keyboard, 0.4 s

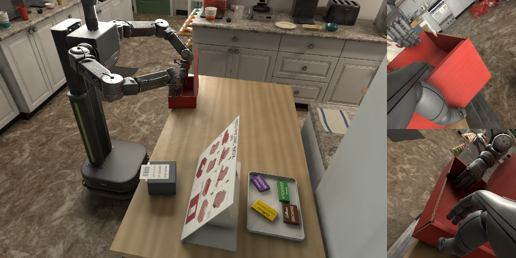R -90 797 1261, 0 100 0, 15 0 99, 32, tips 13 18 104, 17 62 105, 3 62 105, -11 62 103, -23 64 92. L -69 863 1488, -10 99 -8, 19 10 98, 30, tips 14 -19 104, 17 -59 105, 3 -65 105, -10 -62 103, -24 -62 91. Base. Camera 1757, 2 63 77, 100 -3 0

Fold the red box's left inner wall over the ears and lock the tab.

R> a1 f22 L> d1 r15 w6 i3 l1 x30 thumb -1 4 3 index 0 3 0 middle 0 5 0 ring 0 8 0 little 0 8 0
